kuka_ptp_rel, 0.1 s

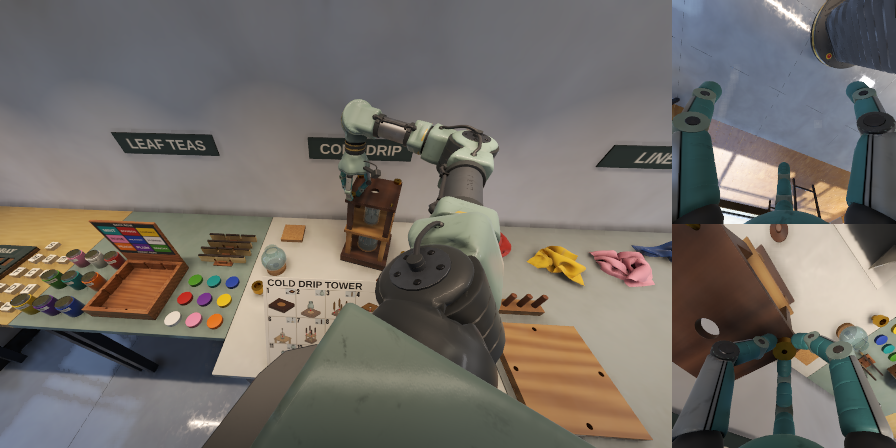R joints 55 88 -51 89 127 -115 -4, 358 -612 339, 0 0 -100, 74 67 0, 21, tips 0 -18 146, 16 9 147, -17 10 146. L joints 110 26 68 127 33 109 79, 95 538 451, 0 0 -100, 0 -100 0, 142, tips 0 82 147, 71 -41 147, -71 -41 147. Torso joints 496. Base. Head -57 43. Camera 70 -70 776, 40 -61 -69, -84 -55 0

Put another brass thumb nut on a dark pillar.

R: PTP_REL {A1 0.04, A2 -0.06, A3 0.00, A4 -0.04, A5 0.08, A6 -0.12, A7 12.49}
R: GRIP(6.4)
